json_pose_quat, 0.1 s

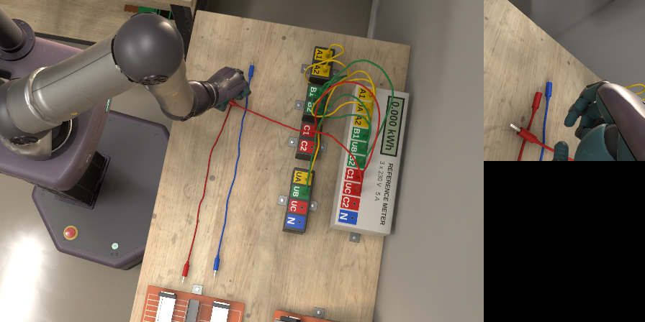R 379 226 69, 29 -7 -95, 29 96 2, 9, tips 18 30 107, 18 65 108, 6 43 74, -10 40 66, -21 39 60. Base. Camera 540 -175 1435, -7 19 -98, 96 28 -2
{"arm": {"position": [0.379, 0.226, 0.069], "rotation": [0.150, 0.144, 0.978, -0.014], "gripper": 0.009, "thumb": [0.018, 0.030, 0.107], "index": [0.018, 0.065, 0.108], "middle": [0.006, 0.043, 0.074], "ring": [-0.010, 0.040, 0.066], "little": [-0.021, 0.039, 0.060]}, "base": [0.000, 0.000, 0.000]}

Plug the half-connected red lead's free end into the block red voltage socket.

{"arm": {"position": [0.376, 0.227, 0.046], "rotation": [0.134, 0.142, 0.980, -0.024], "gripper": 0.010, "thumb": [0.017, 0.029, 0.106], "middle": [0.006, 0.044, 0.074], "little": [-0.021, 0.039, 0.059]}}
